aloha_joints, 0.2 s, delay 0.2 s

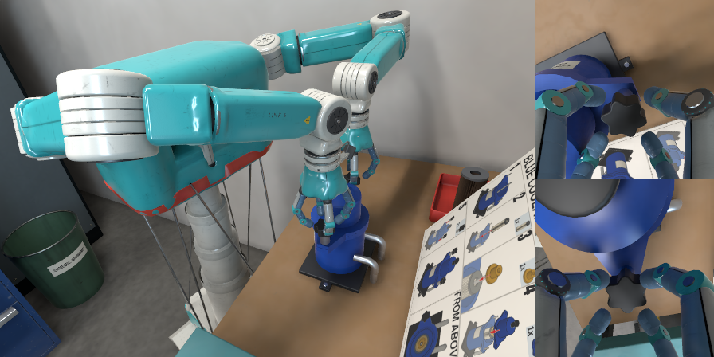R joints 107 22 -93 86 108 -72 121, 425 21 191, 0 0 -100, 75 -66 -1, 39, tips 0 -26 122, 26 0 122, 0 26 121, -26 0 122. L joints 84 60 -75 123 -87 84 -152, 375 189 187, 0 0 -100, -62 79 0, 47, tips 0 30 123, 30 0 123, 0 -30 123, -30 0 123. Torso joints 426. Base. Camera 713 -342 596, -64 54 -54, 69 71 -12
[1.462, 1.048, -1.316, 2.139, -1.511, 1.465, -2.659, 0.38, 0.000, 0.030, 0.123, 0.030, 0.000, 0.123, 0.000, -0.030, 0.123, -0.030, 0.000, 0.123, 1.865, 0.392, -1.628, 1.494, 1.894, -1.261, 2.111, 0.31, 0.000, -0.026, 0.122, 0.026, 0.000, 0.122, 0.000, 0.026, 0.121, -0.026, 0.000, 0.122, 0.426, 0.000, 0.000, 0.000]

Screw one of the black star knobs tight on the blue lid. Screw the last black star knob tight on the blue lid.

[1.491, 1.051, -1.335, 2.136, -1.494, 1.456, -1.786, 0.40, 0.000, 0.031, 0.123, 0.030, 0.000, 0.123, 0.000, -0.032, 0.124, -0.031, 0.000, 0.123, 1.810, 0.391, -1.554, 1.489, 1.829, -1.329, 1.200, 0.37, 0.000, -0.030, 0.123, 0.030, 0.000, 0.123, 0.000, 0.030, 0.123, -0.030, 0.000, 0.123, 0.426, 0.000, 0.000, 0.000]
